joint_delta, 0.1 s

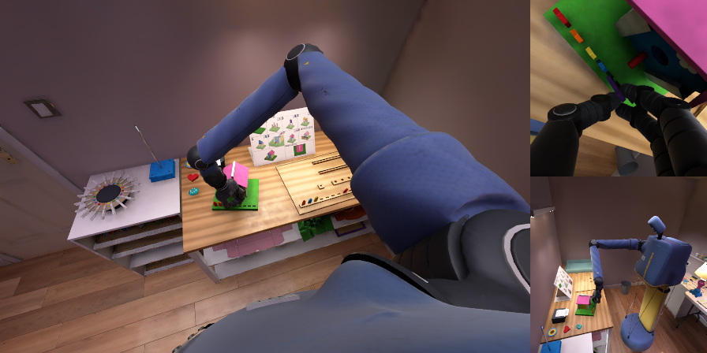R joints 91 15 -126 104 -70 -13 -118, 662 -94 89, 8 -25 -96, 45 -85 26, 0, tips 0 -8 176, 15 11 178, -15 6 176. Torso joints 853. Base. Head -22 50. Camera 130 -32 904, 59 -24 -77, -37 -93 0

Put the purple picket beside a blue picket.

R496501498498505494497500t500506497i500493497m500499500 B500500500
